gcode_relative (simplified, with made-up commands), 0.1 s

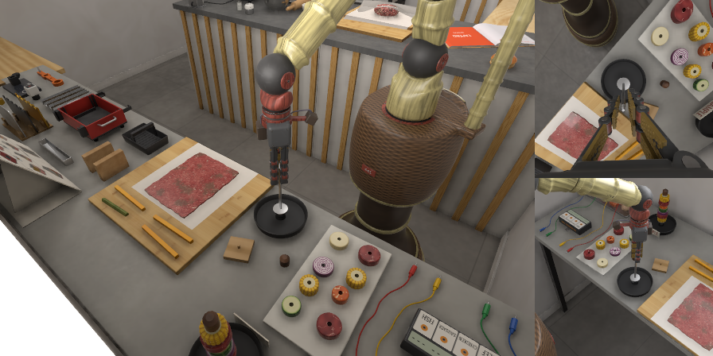R 625 -2 182, 0 0 -100, 50 86 0, 17. Base. Camera 1024 493 759, -43 -59 -68, -78 62 -4

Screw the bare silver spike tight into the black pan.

G91 G1 X0.1 Y1.3 Z0.4 A-0.1 B0.1 C12.8 S16.8
